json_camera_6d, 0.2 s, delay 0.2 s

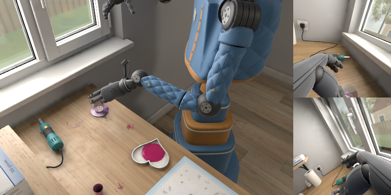R -119 -372 1153, 3 92 -38, -100 2 -3, 96, tips 17 -13 122, 29 106 124, 6 107 125, -18 107 121. L -207 -17 1216, -49 15 86, 74 -46 50, 89, tips 17 7 123, 28 -99 124, 6 -99 124, -13 -41 66. Camera 1700, -1 -74 -67
{"right": {"position": [-0.119, -0.372, 1.153], "rotation": [0.020, -0.382, -0.924, -0.999, 0.024, -0.031], "gripper": 0.096, "thumb": [0.017, -0.013, 0.122], "index": [0.029, 0.106, 0.124], "middle": [0.006, 0.107, 0.125], "ring": [-0.018, 0.107, 0.121]}, "left": {"position": [-0.207, -0.017, 1.216], "rotation": [-0.467, -0.876, -0.116, 0.736, -0.458, 0.498], "gripper": 0.089, "thumb": [0.017, 0.007, 0.123], "index": [0.028, -0.099, 0.124], "middle": [0.006, -0.099, 0.124], "ring": [-0.013, -0.041, 0.066]}}

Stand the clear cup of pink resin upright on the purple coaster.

{"right": {"position": [-0.119, -0.372, 1.153], "rotation": [0.020, -0.382, -0.924, -0.999, 0.024, -0.031], "gripper": 0.096, "thumb": [0.017, -0.013, 0.122], "index": [0.029, 0.106, 0.124], "middle": [0.006, 0.107, 0.125], "ring": [-0.018, 0.107, 0.121]}, "left": {"position": [-0.203, -0.040, 1.196], "rotation": [-0.466, -0.877, -0.115, 0.738, -0.457, 0.497], "gripper": 0.089, "thumb": [0.017, 0.006, 0.124], "index": [0.029, -0.099, 0.124], "middle": [0.006, -0.099, 0.124], "ring": [-0.013, -0.041, 0.066]}}
